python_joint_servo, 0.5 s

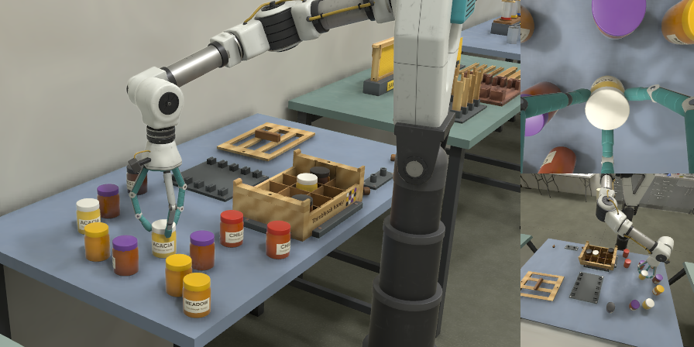R joints 73 8 -99 65 -101 73 -78, 529 83 65, -1 0 -100, 73 -68 -1, 47, tips 0 -29 199, 26 15 199, -26 16 199. Torso joints 480. Base. Camera -217 1395 800, 34 -86 -37, -92 -38 3
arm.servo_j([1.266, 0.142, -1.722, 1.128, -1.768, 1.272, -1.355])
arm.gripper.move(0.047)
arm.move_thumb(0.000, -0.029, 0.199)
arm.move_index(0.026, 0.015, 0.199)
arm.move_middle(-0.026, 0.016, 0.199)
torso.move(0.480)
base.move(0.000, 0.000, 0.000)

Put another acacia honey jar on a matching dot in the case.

arm.servo_j([1.339, 0.173, -1.694, 1.217, -1.732, 1.342, -1.317])
arm.gripper.move(0.032)
arm.move_thumb(0.000, -0.017, 0.196)
arm.move_index(0.011, 0.006, 0.195)
arm.move_middle(-0.010, 0.005, 0.195)
